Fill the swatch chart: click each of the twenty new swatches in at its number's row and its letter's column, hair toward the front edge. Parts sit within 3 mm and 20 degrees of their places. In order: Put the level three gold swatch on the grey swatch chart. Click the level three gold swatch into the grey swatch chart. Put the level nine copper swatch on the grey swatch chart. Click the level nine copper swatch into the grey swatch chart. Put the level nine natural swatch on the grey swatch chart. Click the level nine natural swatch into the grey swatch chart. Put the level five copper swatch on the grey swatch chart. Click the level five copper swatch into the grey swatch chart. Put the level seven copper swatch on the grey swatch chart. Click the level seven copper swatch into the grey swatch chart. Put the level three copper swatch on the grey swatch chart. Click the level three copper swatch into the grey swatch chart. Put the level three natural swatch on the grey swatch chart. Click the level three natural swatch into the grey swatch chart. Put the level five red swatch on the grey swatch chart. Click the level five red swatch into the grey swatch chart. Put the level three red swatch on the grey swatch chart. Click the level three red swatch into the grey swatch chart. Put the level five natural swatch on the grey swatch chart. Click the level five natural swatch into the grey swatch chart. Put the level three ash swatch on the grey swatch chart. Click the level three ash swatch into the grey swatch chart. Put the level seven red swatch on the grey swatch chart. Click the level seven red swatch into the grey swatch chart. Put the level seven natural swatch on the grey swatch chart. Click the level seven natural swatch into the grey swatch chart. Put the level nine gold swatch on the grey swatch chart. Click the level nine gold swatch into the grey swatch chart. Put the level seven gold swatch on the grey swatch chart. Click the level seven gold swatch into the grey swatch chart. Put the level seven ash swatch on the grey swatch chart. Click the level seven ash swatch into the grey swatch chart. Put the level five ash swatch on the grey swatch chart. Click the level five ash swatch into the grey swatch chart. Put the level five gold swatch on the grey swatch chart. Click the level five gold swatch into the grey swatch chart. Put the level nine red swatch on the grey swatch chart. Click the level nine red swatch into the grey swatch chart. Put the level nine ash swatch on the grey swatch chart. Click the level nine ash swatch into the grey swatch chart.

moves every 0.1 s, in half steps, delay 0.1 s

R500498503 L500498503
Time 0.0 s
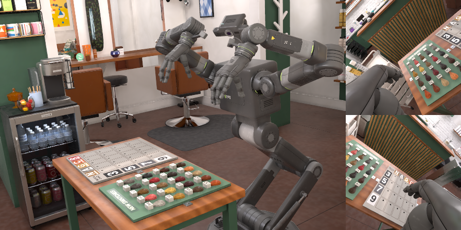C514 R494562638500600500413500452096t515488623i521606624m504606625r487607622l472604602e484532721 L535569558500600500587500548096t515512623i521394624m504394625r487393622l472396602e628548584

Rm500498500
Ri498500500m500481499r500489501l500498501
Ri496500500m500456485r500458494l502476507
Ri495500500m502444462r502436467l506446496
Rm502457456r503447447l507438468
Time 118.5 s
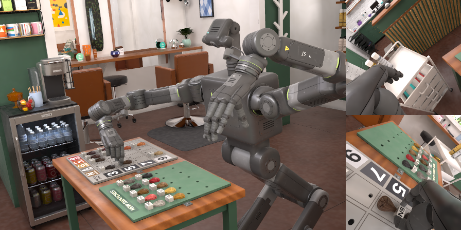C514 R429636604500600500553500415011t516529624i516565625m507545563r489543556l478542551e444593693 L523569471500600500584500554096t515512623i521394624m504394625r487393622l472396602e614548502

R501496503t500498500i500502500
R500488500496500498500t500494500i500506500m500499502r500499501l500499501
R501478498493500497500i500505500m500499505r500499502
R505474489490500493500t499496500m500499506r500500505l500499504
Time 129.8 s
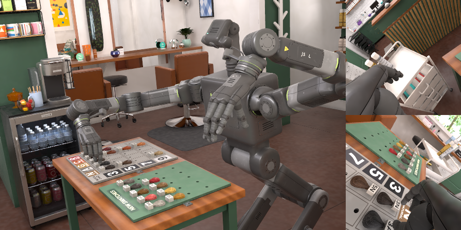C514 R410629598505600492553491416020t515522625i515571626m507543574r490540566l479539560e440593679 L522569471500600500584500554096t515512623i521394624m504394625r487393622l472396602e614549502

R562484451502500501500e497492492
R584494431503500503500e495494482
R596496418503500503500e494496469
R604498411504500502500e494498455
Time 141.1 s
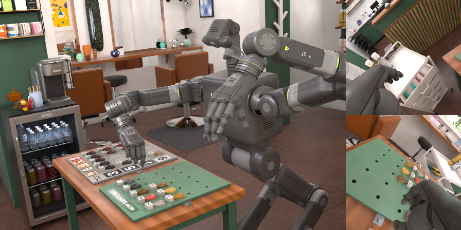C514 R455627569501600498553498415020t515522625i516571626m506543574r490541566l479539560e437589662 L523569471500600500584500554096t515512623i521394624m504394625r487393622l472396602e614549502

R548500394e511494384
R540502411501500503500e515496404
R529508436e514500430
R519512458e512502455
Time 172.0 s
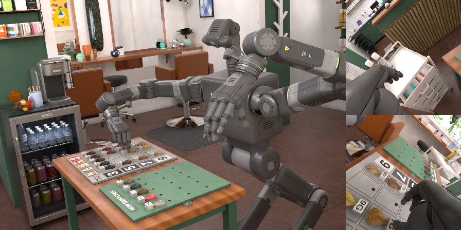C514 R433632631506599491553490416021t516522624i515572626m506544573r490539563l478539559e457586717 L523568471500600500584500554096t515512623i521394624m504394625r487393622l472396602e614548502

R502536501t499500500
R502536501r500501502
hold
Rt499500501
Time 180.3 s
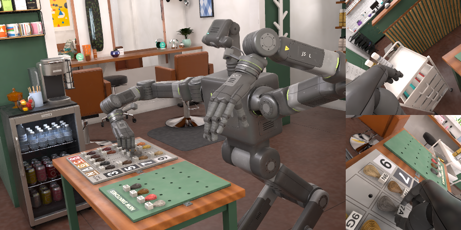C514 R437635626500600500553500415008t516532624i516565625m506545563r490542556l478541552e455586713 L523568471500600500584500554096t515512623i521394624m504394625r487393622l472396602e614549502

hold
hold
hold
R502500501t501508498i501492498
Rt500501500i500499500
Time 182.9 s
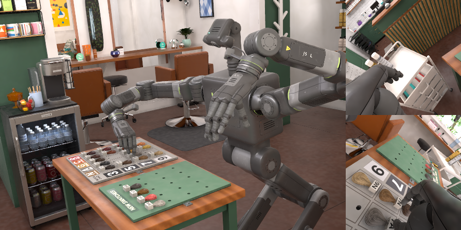C514 R440633620504600493552492415019t515523624i515571625m506543574r490540566l478539560e453587711 L523569471500600500584500554096t515512623i521394624m504394625r487393622l472396602e614548502

R502478496
R500468489
R502470472t500500499
R505480445500500500500t500501499e470492456
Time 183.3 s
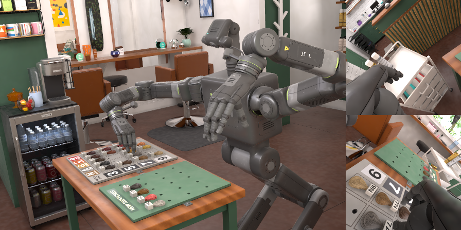C514 R440628617505600492553490416021t514521625i515571625m506543574r490540566l478539560e452586710 L523568471500600500584500554096t515512623i521394624m504394625r487393622l472396602e614548502

R504488414503500503500e457496430
R503494392505500504500e450500407
R507498378e452504393
R507500374504500502500e457502382
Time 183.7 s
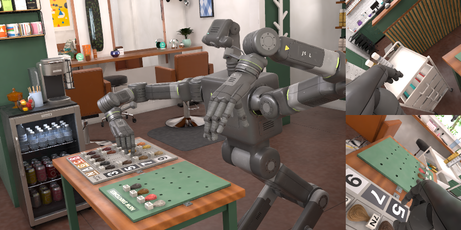C514 R441627597504600494553493415020t515522625i515571625m506543574r490540566l478539560e443586692 L523569471500600500584500554096t515512623i521394624m504394625r487393622l472396602e614549502

R506498375503500503500e467498380
R507498378503500503500e476494379
R508498376503500503500
R508498376503500503500
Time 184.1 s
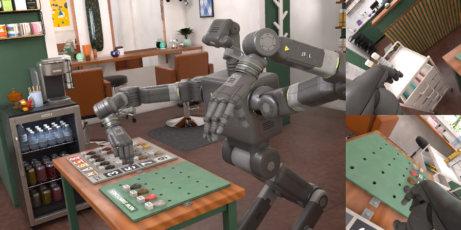C514 R442627571503600497553496416020t515522625i515571625m506543574r490540566l478539560e437585667 L523569471500600500584500554096t515512623i521394624m504394625r487393622l472396602e614548502

R507498382503500503500
R506502400503500503500
R504506423
R502510446501502503500e513496442
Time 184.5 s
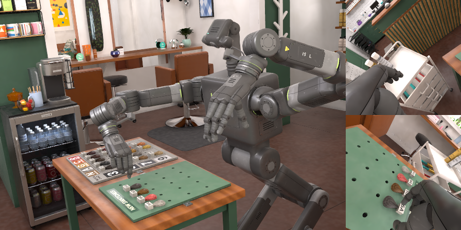C514 R443628550501600500554500416020t515522625i515571625m506543574r490540566l478539560e439585645 L523569471500600500584500554096t515512623i521394624m504394625r487393622l472396602e614548502

R502510472
R500504491499500502500
hold
R499498502
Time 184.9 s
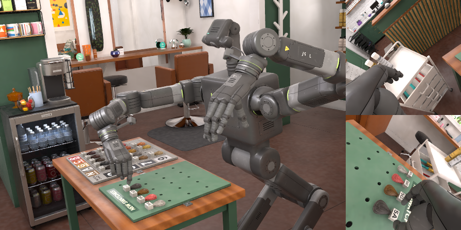C514 R443629546500600500553500415020t515522625i515571625m506543574r490540566l478539560e440584641 L523569471500600500584500554096t515512623i521394624m504394625r487393622l472396602e614548502

hold
R501500503
R501512503
R501526503t500503500i500498500
R501532503t500505500i500496500
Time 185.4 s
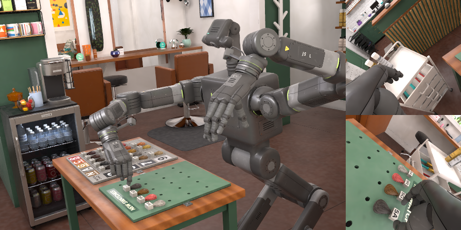C514 R443632546500600500553500415020t515522625i515571625m506543574r490540566l478539560e440586641 L523569471500600500584500554096t515512623i521394624m504394625r487393622l472396602e614548502

R501528503t500505500i500496500
R501518503t500505500i500495500
R501508503t500505500i500495500
Rt500505500i500495500
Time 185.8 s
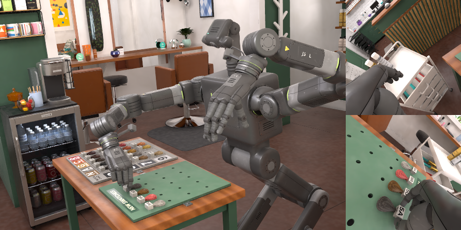C514 R443636546500600500553500415011t515528625i515566625m506543574r490540566l478539560e441589641 L523569471500600500584500554096t515512623i521394624m504394625r487393622l472396602e614548502

R501498503t501500500i500497500
Rt501506498i501494498l501500499
R501494503t501512496i502488496m500500497r500500497l501500497
R501490503t502518494i503484494
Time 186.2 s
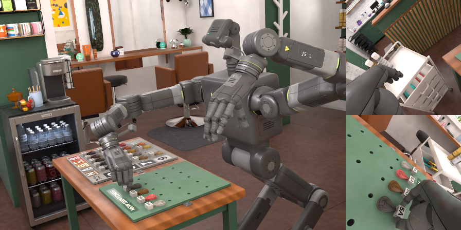C514 R443636546500600500553500415009t515529624i515564625m506544573r490540565l479539559e441588641 L523569471500600500584500554096t515512623i521394624m504394625r487393622l472396602e614548502

R499482502t501517495m500500497r500500497
R499474502m500500497r500500497l501501498
R499466506m500500497l501501498
R494460528i502485495m500500497r500500497l501501498
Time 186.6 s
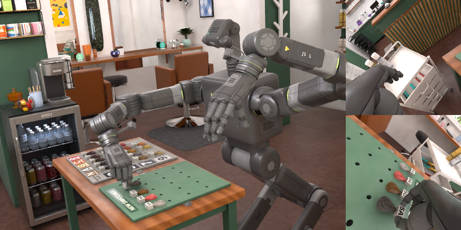C514 R443632546500600500553500415008t515530624i516564625m507544569r490540561l479540555e440587641 L523569471500600500584500554096t515512623i521394624m504394625r487393622l472396602e614548502

R484458554m500500497r500500497l500500498e487476549
R471468588e483482580
R464484613m500500497r500501497l500500498e486494603
R460494627e493504613
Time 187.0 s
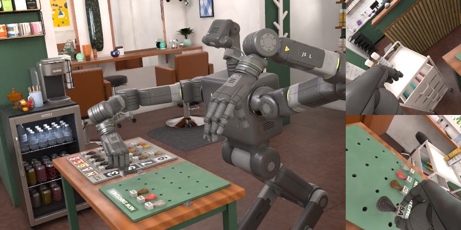C514 R438626561500600500553500415008t515530624i516564625m507544566r490540559l479540553e437583656 L523569471500600500584500554096t515512623i521394624m504394625r487393622l472396602e614548502

R461498629t502517495m500500497l500501498e501504615
R462498628e508504609
R463500626m500501498r500501499e515502603
R461500625e521502599
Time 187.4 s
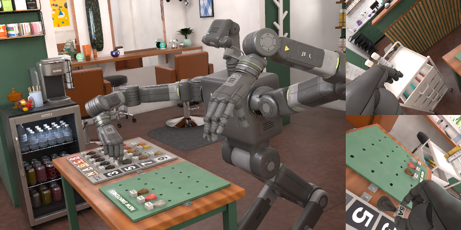C514 R430626587500600500553500415009t515530624i516564625m507544563r490541557l478541551e439584678 L523569471500600500584500554096t515512623i521394624m504394625r487393622l472396602e614549502

R461500625e526502593
R466502614r499501499l500501499e525500580
R472506597
R480516568
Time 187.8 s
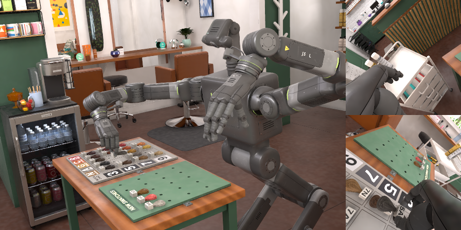C514 R423627609500600500553500415009t515530624i516564625m507545563r490543556l478542551e444584695 L523569471500600500584500554096t515512623i521394624m504394625r487393622l472396602e614549502

R486520540
R494516519
hold
hold
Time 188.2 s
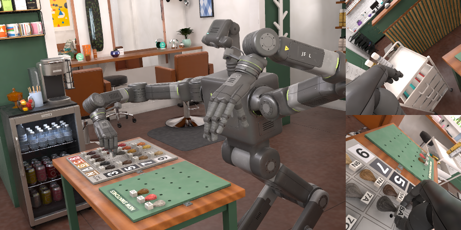C514 R421630615500600500553500415009t515530624i516564625m507545563r489543556l478542550e445586698 L523569471500600500584500554096t515512623i521394624m504394625r487393622l472396602e614549502

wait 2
R502506505
R501514507
R501518507
R500516504
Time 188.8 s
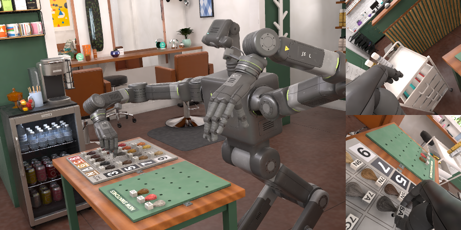C514 R421632615500600500553500415009t515530624i516564625m507545563r489543556l478542550e446586699 L523569471500600500584500554096t515512623i521394624m504394625r487393622l472396602e614549502

R501514503
R501512503
R499510502
R499508502
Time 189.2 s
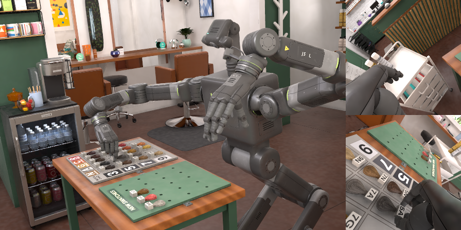C514 R421635616500600500553500415009t515530624i516564625m507545563r489543556l478542550e446587699 L523569471500600500584500554096t515512623i521394624m504394625r487393622l472396602e614549502

hold
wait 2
R502500501t502512497i502489497
Rt500504499i500496499
Rt500499500i500501500
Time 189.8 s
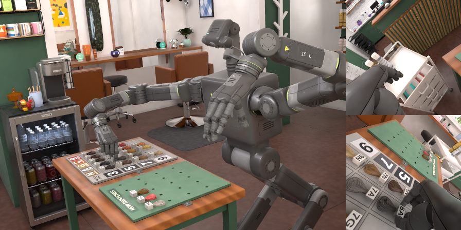C514 R421636616500600500553500415009t515530624i516564625m507545563r489543556l478542550e446588699 L523569471500600500584500554096t515512623i521394624m504394625r487393622l472396602e614549502

Rt500499500i500501500
Rt500498500i500502500
R500494500498500499500t500498500i500502500
R500486500496500498500t500494500i500505500m500500502r500499502l500499501
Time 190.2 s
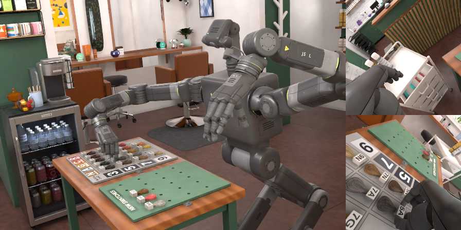C514 R421636616500600500553500415013t515528624i515567625m507545563r489543556l478542550e446588699 L523569471500600500584500554096t515512623i521394624m504394625r487393622l472396602e614549502

R501478498493500497500m500499506r501497503l501497503
R507474490491500496500m500498507r500498506l500499504
R511476481490500493500m500499507r500499504l501498504
R513486475490500493500m500500506r500500503l501499505
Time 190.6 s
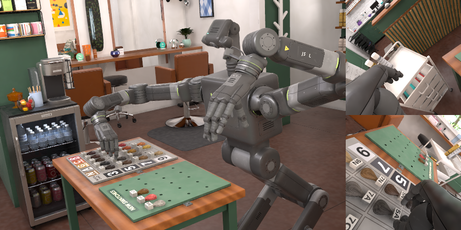C514 R423632613503600494553493416019t515523624i516571625m507543570r490540561l478540554e446588699 L523568471500600500584500554096t515512623i521394624m504394625r487393622l472396602e614549502

R511498476494500495500r500500502l501499504
R509510484496500498500r500500502l500500504
R505520494r500500502l500500502
R503528499m500500501r500500502e502506501
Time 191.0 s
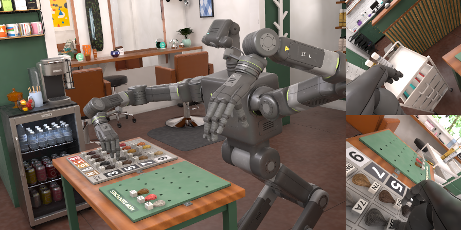C514 R424632609505599491553490416020t515522624i516571625m507543573r490540563l478539559e445589698 L523568471500600500584500554096t515512623i521394624m504394625r487393622l472396602e614549502

R502538501r500500502e501506498
R502538501r500500502
hold
R500538500
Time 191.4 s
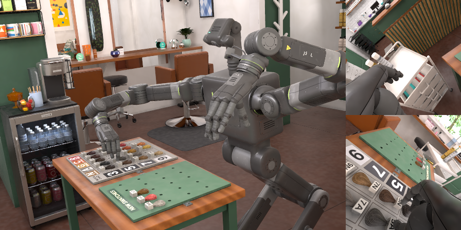C514 R424633610503600492553491415020t515522623i516571625m507543574r490540566l478539559e445588698 L524568471500600500584500554096t515512623i521394624m504394625r487393622l472396602e614548502

hold
Rt500501501
R501522503t500501502
R501496503
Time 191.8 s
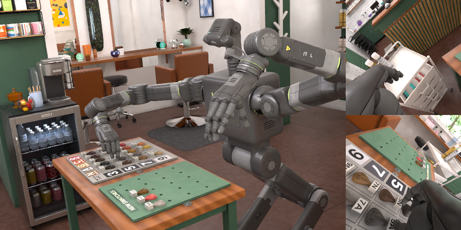C514 R424633610503600493553492415020t515522624i516571625m507543574r490540566l478539559e445588697 L523569471500600500584500554096t515512623i521394624m504394625r487393622l472396602e614548502

R503476497t500500502
R505466489
R513470471498500499500t500500499
R524480443
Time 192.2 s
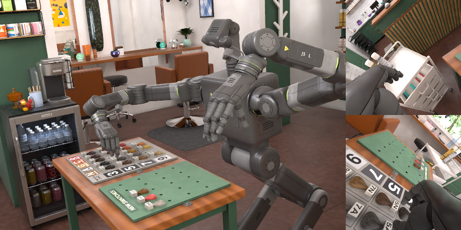C514 R425628607505600492553490416020t515522625i516571625m507543574r490540566l478539559e444587696 L523568471500600500584500554096t515512623i521394624m504394625r487393622l472396602e614548502

R533488414502500501500e475492438
R538494388504500502500e472490417
R544498375505500504500e472490402
R544498373e478494393
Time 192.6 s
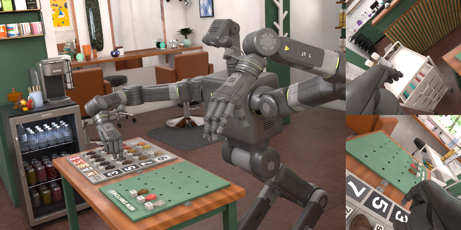C514 R432627586504600494553493416020t515522624i516571625m507543574r490540566l478539559e439586680 L523568471500600500584500554096t515512623i521394624m504394625r487393622l472396602e614548502

R545498376503500503500
R545498376503502503500
R547498376503502503500
R545498376503500503500e511486373
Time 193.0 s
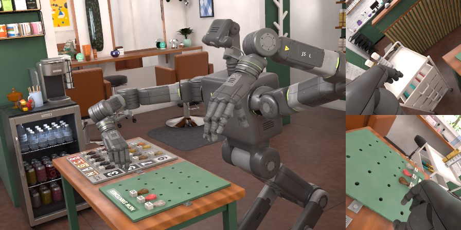C514 R441627560502600497553497415020t515522624i516571625m507543574r490540566l478539559e437585657 L523569471500600500584500554096t515512623i521394624m504394625r487393622l472396602e614548502

R542498383503500503500e520484379
R538500396503500503500e526490393
R530504419e526498413
R521510444
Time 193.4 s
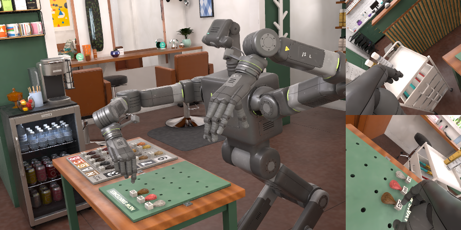C514 R449628539500600500553500415020t515522624i516571625m507543574r490540566l478539559e442583634 L523569471500600500584500554096t515512623i521394624m504394625r487393622l472396602e614548502

R511510470499500502500
R505506489
hold
hold
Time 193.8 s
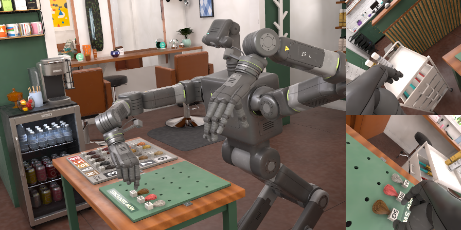C514 R450629534500600500553500415020t515522624i516571625m507543574r490540566l478539559e444583630 L523569471500600500584500554096t515512623i521394624m504394625r487393622l472396602e614548502

hold
hold
hold
R502498505
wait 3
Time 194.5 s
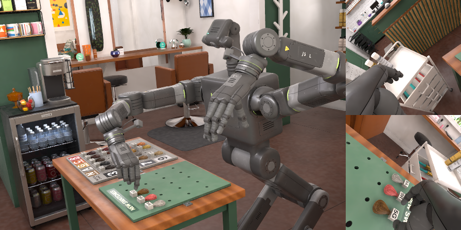C514 R451629535500600500553500415020t515522624i516571625m507543574r490540566l478539559e444583630 L523569471500600500584500554096t515512623i521394624m504394625r487393622l472396602e614548502

R501512503
R501526503t500502500i500498500
R501532503t500505500i500496500
R501526503
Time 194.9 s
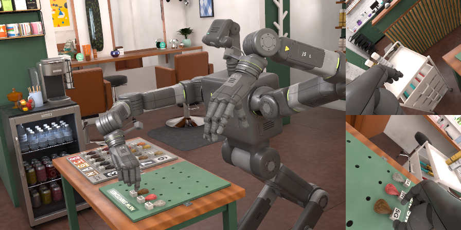C514 R451633535500600500553500415019t515523624i516570625m507543574r490540566l478539559e444586630 L523569471500600500584500554096t515512623i521394624m504394625r487393622l472396602e614548502

R501518503t500504500i500496500
R501508503t500504500i500496500
Rt500504500
Rt500504500i500496500
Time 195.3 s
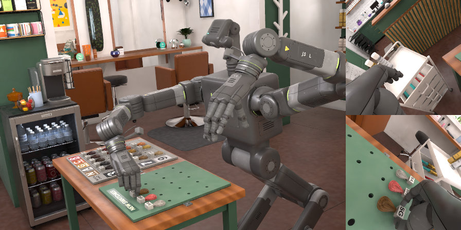C514 R451636535500600500553500415011t515528624i516566625m507543574r490540566l478539559e444587631 L523569471500600500584500554096t515512623i521394624m504394625r487393622l472396602e614548502

R501496503t500502499i500498499
R501494503t501508497i501491497m500500498r500500498l501501499
R499490502t501515495i502485495m500500497r500500497l501500497
R499484502t501516495i502485495
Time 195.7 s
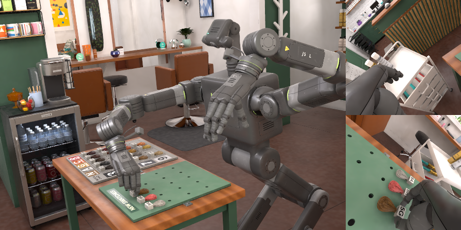C514 R451636535500600500553500415009t515530624i516564625m507543573r490540564l479539558e444587630 L523569471500600500584500554096t515512623i521394624m504394625r487393622l472396602e614548502

R499474502m500500497r500500497l501500497
R499466506m500500497r500500497l501501497
R492458527m500500497e490474522
R481458553m500500497r500500497l500500498e481474546
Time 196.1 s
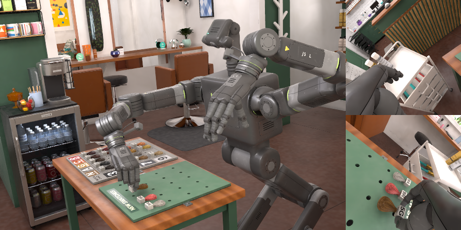C514 R450630536500600500553500415008t515530624i515564625m507544569r490540561l479540554e443584632 L523569471500600500584500554096t515512623i521394624m504394625r487393622l472396602e614548502

R465468587m500500497l500500498e473484578
R459486611m500500497r500501497l500500498e472498601
R453494624e477504613
R452498625m500500497l500501499e486506612
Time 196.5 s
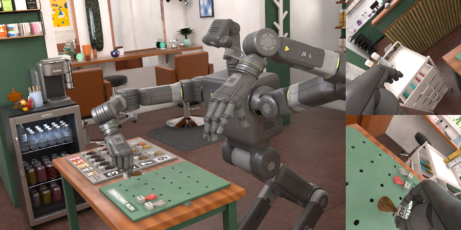C514 R442626556499600499553500415008t515530624i515564625m507544566r490541558l479540552e438582651 L523569471500600500584500554096t515512623i521394624m504394625r487393622l472396602e614548502

R452498625e494504609
R454500626m500501498r500501499l500501499e501504606
R452498625e508504604
R453498624e514504596
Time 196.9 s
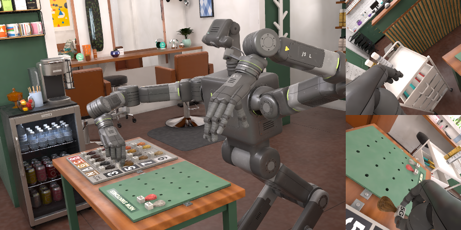C514 R432626580499600499553500415009t515530624i515564625m507544563r490541557l479541551e438583674 L523569471500600500584500554096t515512623i521394624m504394625r487393622l472396602e614549502

R451498623r499501499l500501499e520502592
R452498625e524500588
R452498625e525500580
R453500624e528500574
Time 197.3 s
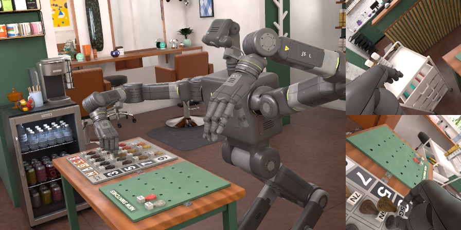C514 R422626605499600499553500415009t515530624i515564625m507545563r490542556l478542551e442584692 L523569471500600500584500554096t515512623i521394624m504394625r487393622l472396602e614548502

R459502609e526500560
R464508594e521500545
R475516565
R484522539
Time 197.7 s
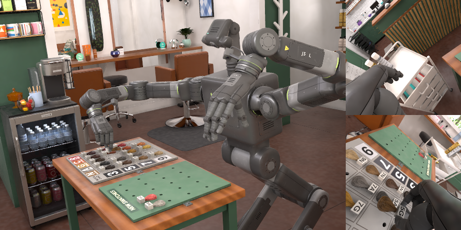C514 R415628624500600499553499415009t515530624i515564625m507545563r490542556l478542550e447584702 L523568471500600500584500554096t515512623i521394624m504394625r487393622l472396602e614548502

R494516519
hold
hold
hold
hold
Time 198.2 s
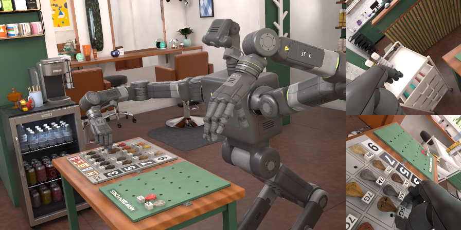C514 R414630626500600500553500415009t515530624i515564625m507545563r490542556l478542550e448585703 L523569471500600500584500554096t515512623i521394624m504394625r487393622l472396602e614548502

hold
R501500498
hold
hold
R502498501
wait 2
R502506505
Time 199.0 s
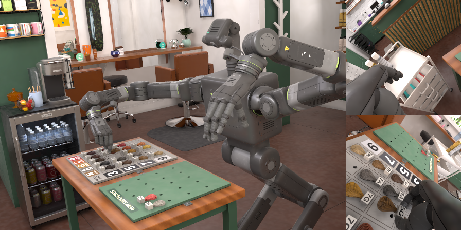C514 R414630626500600500553500415009t515530624i515564625m507545563r490542556l478542550e448585703 L523568471500600500584500554096t515512623i521394624m504394625r487393622l472396602e614548502

R502514510
R502518510
R502516505
R501514503
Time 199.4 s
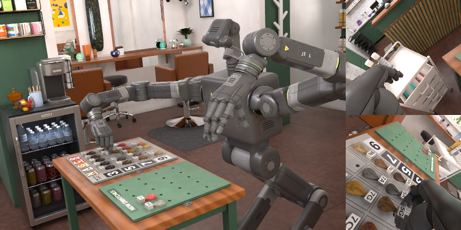C514 R415633627500600500553500415009t515530624i515564625m507545563r490542556l478542550e448586704 L523568471500600500584500554096t515512623i521394624m504394625r487393622l472396602e614548502

R500510500
R500508500
R500508500
hold
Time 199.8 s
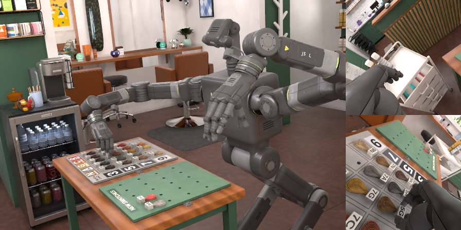C514 R415635627500600500553500415009t515530624i515564625m507545563r490542556l478542550e448586704 L523569471500600500584500554096t515512623i521394624m504394625r487393622l472396602e614548502

hold
R502498501
hold
hold
